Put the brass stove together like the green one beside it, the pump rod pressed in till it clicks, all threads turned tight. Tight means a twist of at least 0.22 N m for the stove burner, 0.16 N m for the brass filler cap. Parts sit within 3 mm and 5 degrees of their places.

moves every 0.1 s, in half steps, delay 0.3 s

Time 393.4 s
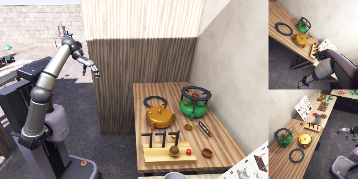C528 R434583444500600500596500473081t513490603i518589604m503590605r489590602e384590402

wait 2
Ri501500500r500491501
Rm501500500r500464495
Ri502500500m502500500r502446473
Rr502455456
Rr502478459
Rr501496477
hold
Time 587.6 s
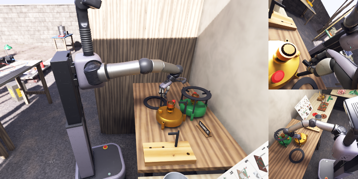C528 R548634469496600497408495461001t512530604i520543606m505545605r492536547e511571445

R498496502
R498496502
hold
hold
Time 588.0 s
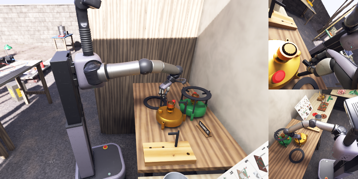C528 R548635469496600497408495461001t512530604i520543605m505545605r492536547e511571445

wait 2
R498498502t506533483i495481490m499484490
Rt501508497i499495498m500496498
Rt500499500i500501500m500501500
Rt500498500i500502500m500502500
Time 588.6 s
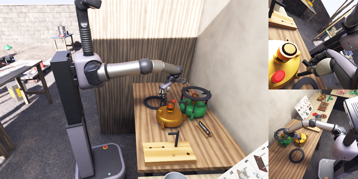C528 R548635469496600497408495461001t512530604i520543606m505545605r492536547e511571445

Rt500498500i500504500m500503500
Rt500496500i500507500m500505500r500500501
Rt501492500i500511500m500510500r500499504
Rt501495500m500508500r500498505
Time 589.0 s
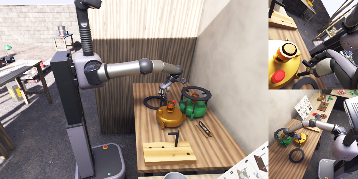C528 R548635469496600497408495461007t512527605i520545606m505547605r492536547e511571445

Rt501498500i500505500m500505500r500498506
Rr500499505
R498490502
R498466502r500500502
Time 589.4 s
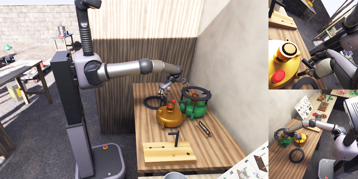C528 R548635469496600497408495461022t512521605i520556606m505556605r492534551e511571445

R496444489500496500500
R498434456500482500500
R496440419500466498500
R496456390500454498500
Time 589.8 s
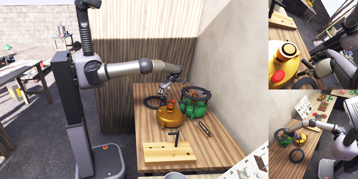C528 R548632469496600497408495461022t513522605i520556606m505556605r492534555e511569445

R495468376502448498500e477436411
R497480370502444498500e470440413
R497484370502444500500
R495488370500444500500
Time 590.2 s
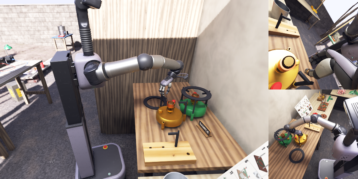C528 R548623456497600497417496444022t513522605i520556606m505556605r492534555e509558432

R495490368500444500500
R497492368500442498500
R497496368502442498500
R497498370502444498500
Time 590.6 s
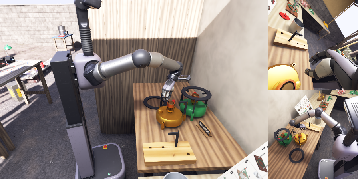C528 R548621434499600497440497420022t513522605i520556606m505556605r492534555e502551416

R497502370502444500500
R498504372500446500500
R498510381500448500500
R496518399500456500500
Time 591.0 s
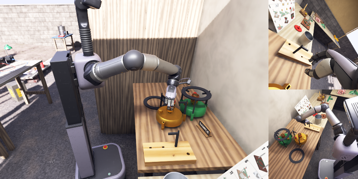C528 R548620411500600499469499405022t513522605i520556606m505556605r492534555e492550398

R497526423500464500500e451546438
R498530454
R499530479500490500500
R499520496
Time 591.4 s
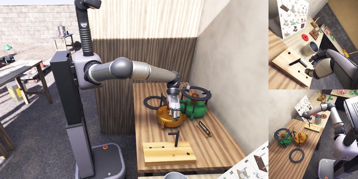C528 R548622391500600500497500400022t513522605i520556606m505556605r492534555e482555385

R500510502
hold
R500500502
hold
